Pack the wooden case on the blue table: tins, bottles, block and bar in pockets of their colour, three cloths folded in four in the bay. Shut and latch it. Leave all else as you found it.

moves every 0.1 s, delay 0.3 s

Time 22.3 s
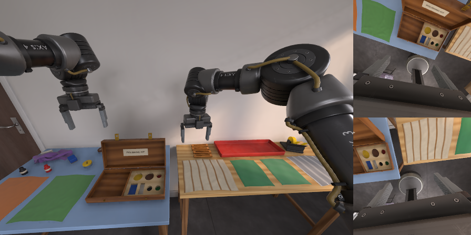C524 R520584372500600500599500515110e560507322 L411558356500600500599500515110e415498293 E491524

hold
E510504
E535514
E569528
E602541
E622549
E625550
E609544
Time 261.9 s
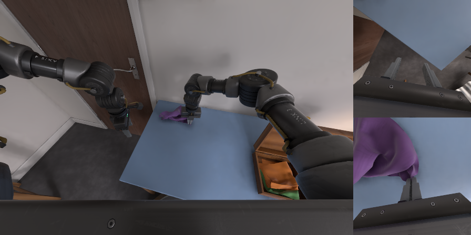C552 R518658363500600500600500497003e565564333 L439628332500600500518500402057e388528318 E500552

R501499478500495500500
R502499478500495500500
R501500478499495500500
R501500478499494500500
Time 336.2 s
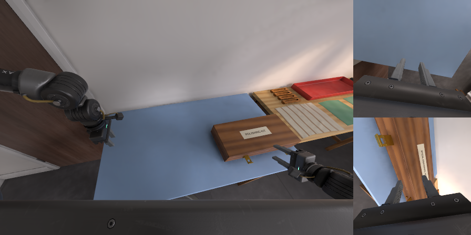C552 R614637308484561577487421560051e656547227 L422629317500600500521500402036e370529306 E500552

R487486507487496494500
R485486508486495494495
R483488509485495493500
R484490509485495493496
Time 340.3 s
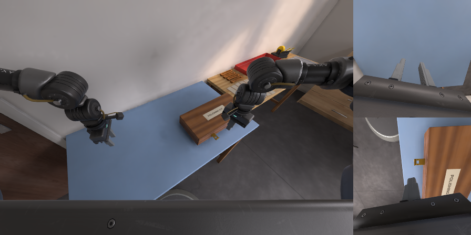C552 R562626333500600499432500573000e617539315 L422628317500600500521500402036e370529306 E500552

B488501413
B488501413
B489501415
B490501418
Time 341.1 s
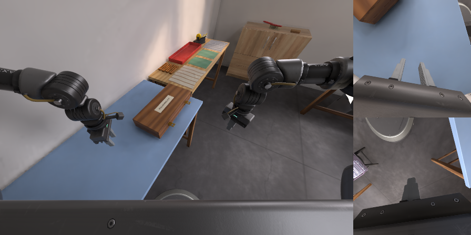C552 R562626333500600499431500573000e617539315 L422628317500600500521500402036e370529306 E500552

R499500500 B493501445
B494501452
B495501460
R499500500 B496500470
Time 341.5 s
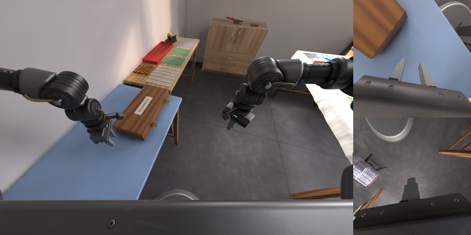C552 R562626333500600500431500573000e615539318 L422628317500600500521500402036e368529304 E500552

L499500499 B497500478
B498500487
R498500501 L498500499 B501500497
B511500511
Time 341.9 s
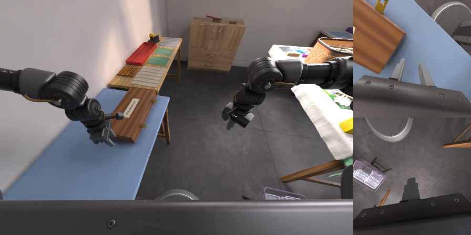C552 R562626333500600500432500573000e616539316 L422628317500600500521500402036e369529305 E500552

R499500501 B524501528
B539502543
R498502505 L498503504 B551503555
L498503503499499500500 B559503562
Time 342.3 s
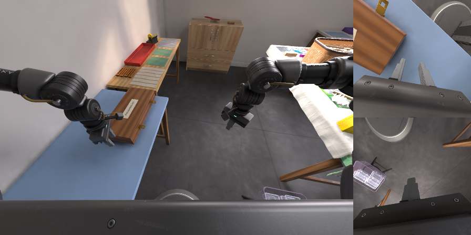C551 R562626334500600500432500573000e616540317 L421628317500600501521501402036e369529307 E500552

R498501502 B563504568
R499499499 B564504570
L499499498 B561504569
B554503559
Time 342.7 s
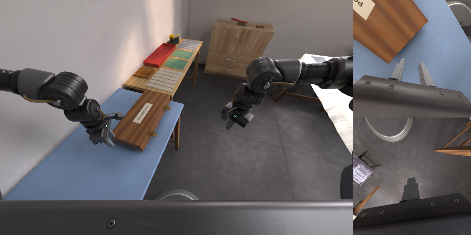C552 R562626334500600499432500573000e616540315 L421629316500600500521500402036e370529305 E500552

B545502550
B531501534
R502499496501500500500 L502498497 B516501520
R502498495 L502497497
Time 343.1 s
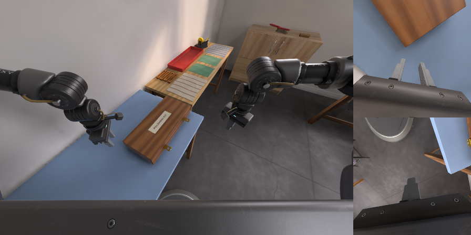C552 R562626334500600499431501573000e618539310 L422629316500600500521500402036e371529304 E500552

L502498497501501500500
hold
R500500501
L499501502
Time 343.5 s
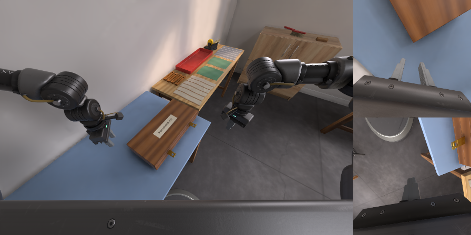C552 R562626334500600500431500573000e616540316 L422628317500600500521500402036e370529306 E500552

hold
hold
hold
hold
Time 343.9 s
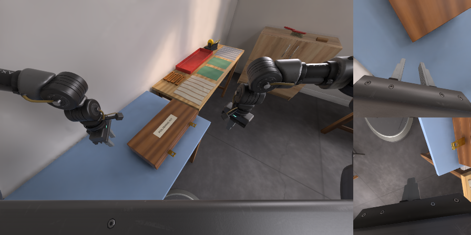C552 R562626333500600500431500573000e617539315 L422629316500600500521500402036e370529305 E500552

hold
R496500502 L503500505500502500504
R493500503500499500500e493493504 L507500509500505500511
R489500505500498500500e486488507 L511500516500509500500
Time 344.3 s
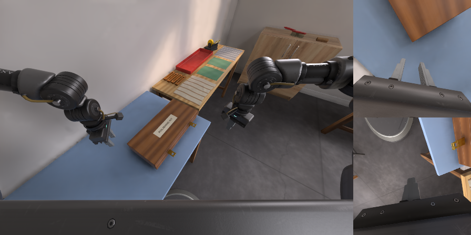C552 R562626334500600500431500573000e616539316 L422629317500600500521500402036e370529306 E500552

R486501508500497500500e481485509 L514501520500512500511
R483502509500497500500e479485510 L516501524500514500500
R482503510500497500500e478486510 L517502526500514500509
R483503509500497500500e480492509 L518502527500514500500
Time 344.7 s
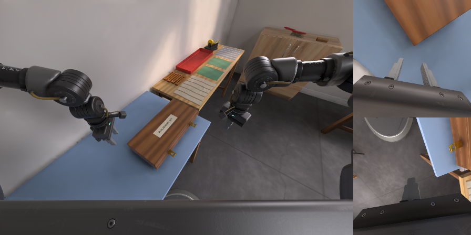C552 R559626335500600500430500572000e614537317 L424629321500600500513500401054e372529308 E500552

R483503509500497500500e482498509 L518503527500515500508
R484504509500497500500e483502509 L518503526500515500500
R483506509500497500500 L518503526501515500508
R483507509500496500500 L518503526501515500500
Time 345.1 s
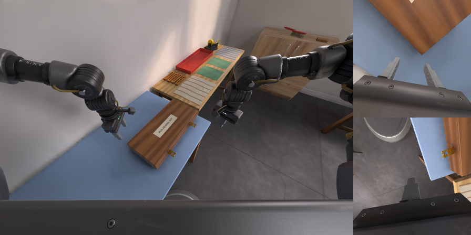C552 R552627339500600500427501568000e604532322 L432629332500600500492500400072e382529315 E500552

R483507508500496500500 L518504526501515500507
R485506508500497501500 L518505527500513500500
R486507508501497501500 L519506527500511500507
R486507508501497500500 L520506529500510500500
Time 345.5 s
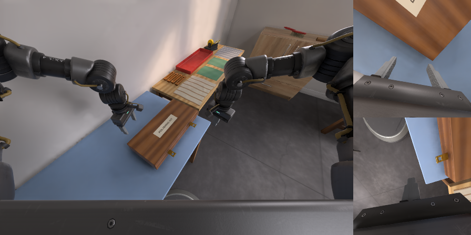C552 R546629342501600499424501565000e599534324 L438631341500600500474500403086e388530319 E500552

R486508508500497500500 L520507529500510500507
R486508507500497500500 L519509528501510500500
R487509507500497500500 L518511527501510500506e528506510
R487509507500496500500 L517512524501510500500
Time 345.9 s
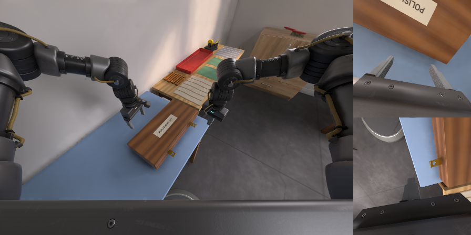C552 R540632345500600500421500562000e591537328 L446633353500600499458499409101e401533325 E500552

R487509506500497500500 L515513521500509500503
R487509506500497500500 L514516518500507500500
R488509506501498500500 L512520515500505500500
R489510507 L510525511
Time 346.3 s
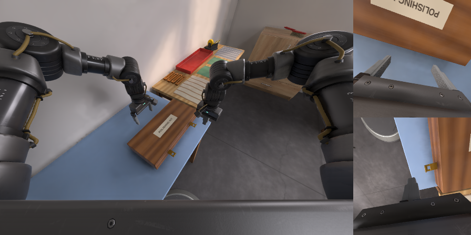C552 R535636348500600499419500558000e586539330 L452638362500600500447500415110e411536329 E500552

R490512507 L509529508e510528505
R490514506 L506532505e508531504
R491515506 L503532501e505528503
R492514506 L502528499
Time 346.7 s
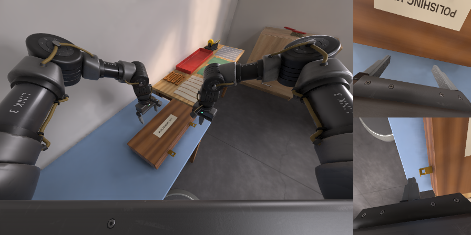C552 R530640351500600500418500557000e581542331 L457647367500600499443499418110e418544332 E500552

R493512504 L502523498
R495508504 L504516498
R497506502 L504510497
L503505497
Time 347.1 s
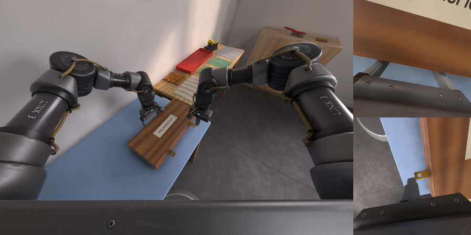C552 R528645352500600500418500557000e578546332 L458657367500600499443499418110e420552332 E500552

hold
L500500500
hold
hold
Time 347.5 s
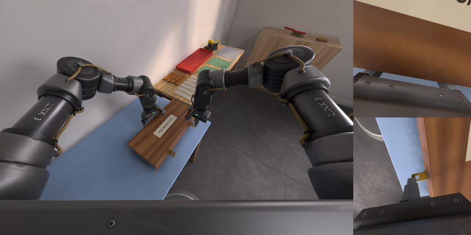C552 R526647353500600500418500557000e576548332 L459661366500600500443500418110e421555332 E500552

R500502501
R500505500
R500509500
R501511500 L501500499
R500512500
R500514500 L501500500
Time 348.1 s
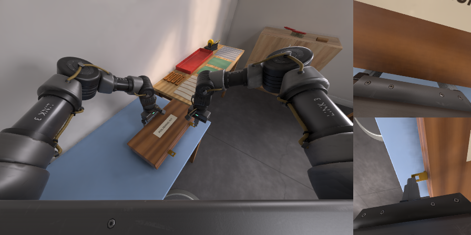C552 R527648353500600500418500557000e576549333 L459661366500600500443500418110e421555332 E500552

R500515500
R500514500
R501514500e496507501
R501514499
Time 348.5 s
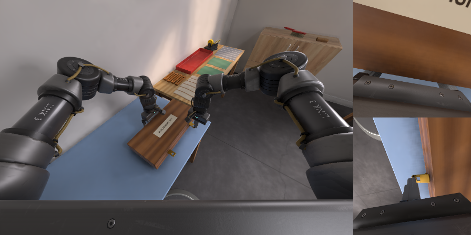C552 R527652353500600500418500557000e575551333 L459661366500600500443500418110e421556332 E500552

R502514499
R502515498
R502515499
R502516499
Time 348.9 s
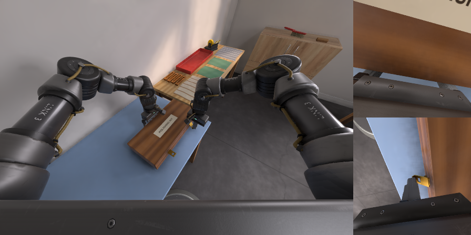C552 R526657354499600501418499557000e574555333 L459661366500600500443500418110e422556333 E500552

R502516499
R502515499
R502515499
R502514499
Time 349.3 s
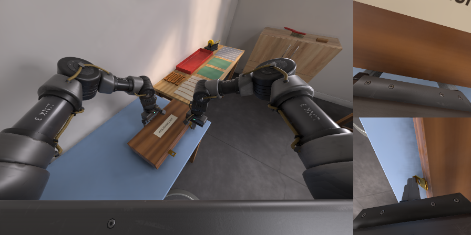C552 R524659356498600502418498557000e573557334 L459661366500600500443500418110e422556333 E500552

R502513499
R502513499
R502512499
R502512499
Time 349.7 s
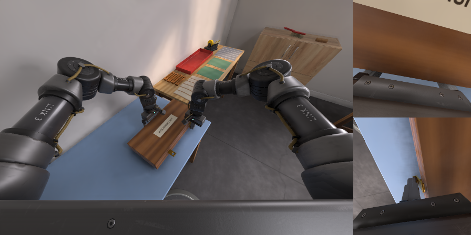C552 R522660357498600502418498557000e571558334 L459661366500600500443500418110e422556333 E500552

R502512499
R502511499
R502511500
R501511500
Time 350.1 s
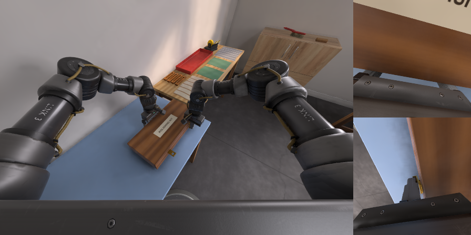C552 R522660358499600502418498557000e569558334 L459661366500600500443500418110e422556333 E500552

hold
L501501501
hold
hold
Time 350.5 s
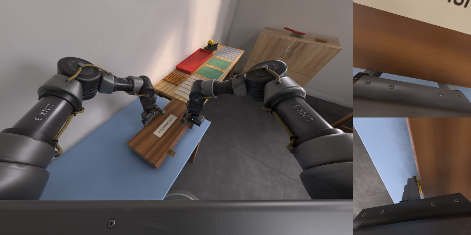C551 R521660358499600501418498557000e568558334 L459660367500600500444500417110e422556333 E500552

R501508500
R501505500
R501502500
R501500500
R501498500
R502497499
R503498499
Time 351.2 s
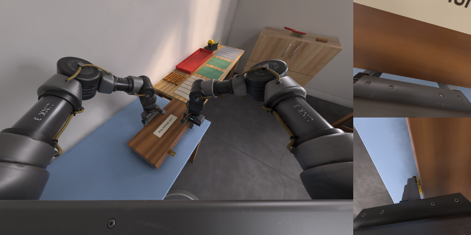C552 R521660357499600501418499557000e568558334 L459660366500600500444500417110e421555333 E500552

R504499497
R504501497
R504503497
R503506498
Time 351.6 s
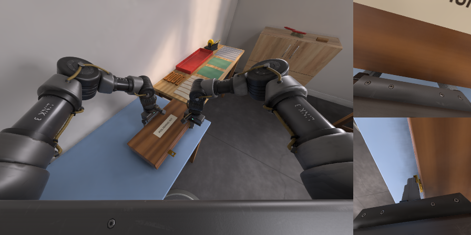C552 R522659357500600500418500557000e569557333 L459661366500600500443500418110e422555332 E500552

R501507499
R500507500
R499506500
hold
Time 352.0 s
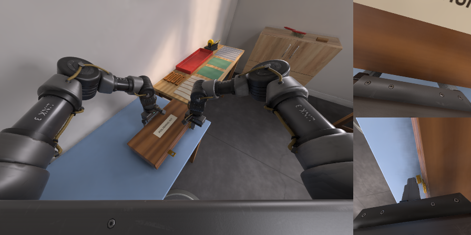C552 R523661356500600500418500557000e570558333 L459661366500600500443500418110e422555332 E500552

hold
hold
R499500501
R498501501
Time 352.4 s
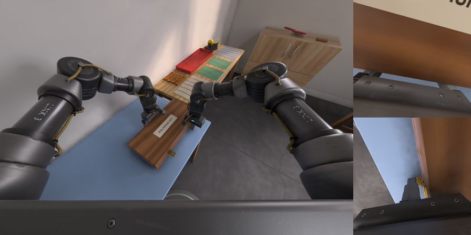C552 R523662356500600500418500557000e569559333 L459661366500600500443500418110e422555332 E500552

R498501501
R498500501
R498500501
R498500501
R498500501
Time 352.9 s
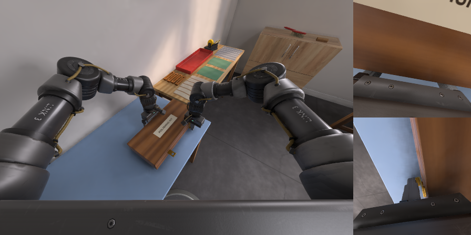C552 R522663356500600500418500557000e568560333 L459661366500600500443500418110e422555332 E500552

R498499502
R497499502
hold
hold
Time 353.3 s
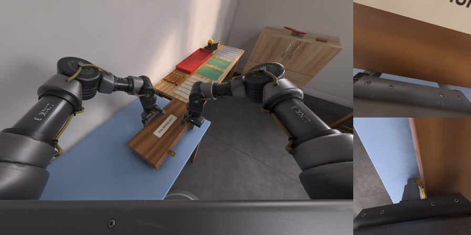C552 R522663357500600500418500557000e568560333 L459661366500600500443500418110e422556332 E500552

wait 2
R498499501
R500499500
R502499498
R504498497
R505497496
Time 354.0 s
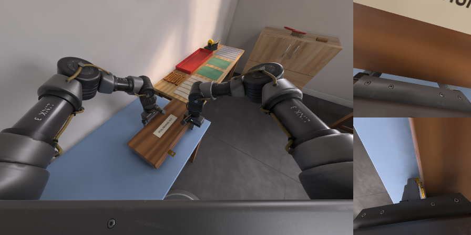C552 R522663357501600500418500557000e567560333 L459661366500600500444500417110e421556332 E500552

R506496496
R505495497
R504494497
hold
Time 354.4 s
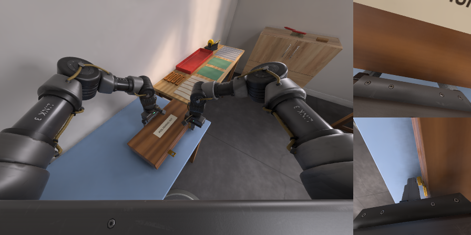C552 R524662355500600500418500557000e570559333 L459661366500600500443500418110e422556332 E500552

hold
hold
R499496496
R497492491
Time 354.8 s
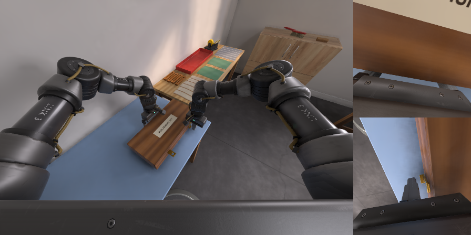C552 R525660355500600500418500557000e572558333 L459661366500600500443500418110e422556332 E500552

R494487484
R492485480e500488501
R489484476e498487501
R488484475e496487501
R485485473
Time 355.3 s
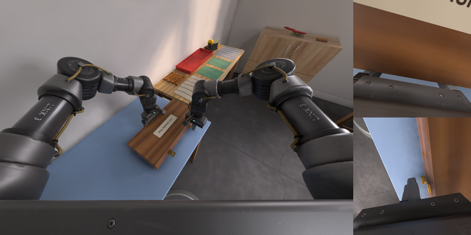C552 R523657351500600500418500557000e572555333 L459661366500600500443500418110e422556332 E500552

R484485473
R483487473
R482487473
R481489473
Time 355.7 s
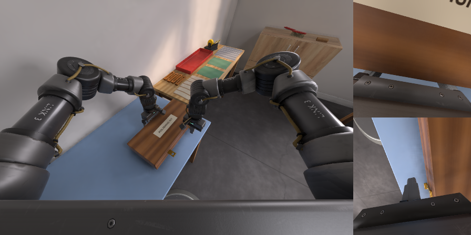C552 R519652343500600501418500557000e571552333 L459661366500600500443500418110e422556332 E500552

R480489473
R480491473
R480493472
R480496472
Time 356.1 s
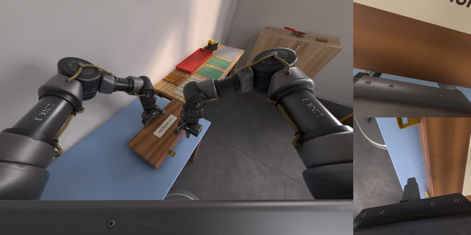C552 R512647331500600501418500557000e564549333 L459661366500600500443500418110e422556332 E500552

R480498472
R480500471e473500498
R480501471
R483502475
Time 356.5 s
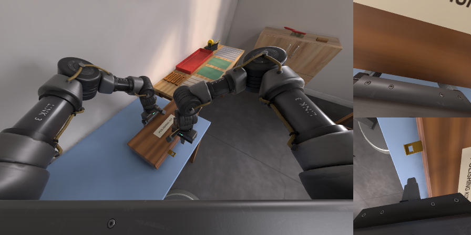C552 R505644322500600501418500557000e558549333 L459661366500600500443500418110e422556332 E500552

R487503481
R493506489
R496508493
R498507497
